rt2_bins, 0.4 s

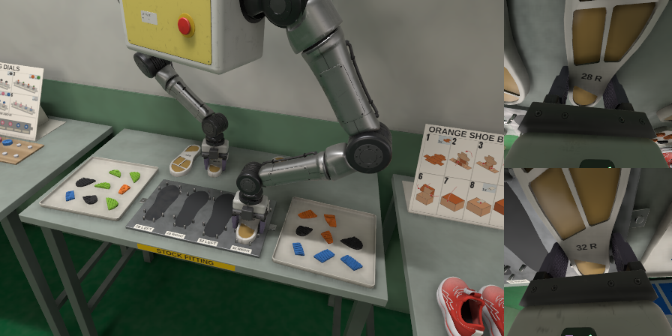R 23 -173 24, 0 0 -100, 36 -93 -1, 73. L 226 122 15, 0 0 -100, 52 -86 0, 54. Base. Camera -656 -601 767, 70 44 -55, 56 -83 5

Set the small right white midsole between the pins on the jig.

0 130 127 149 128 128 127 57 124 127 150 128 128 128 152 128 128 128
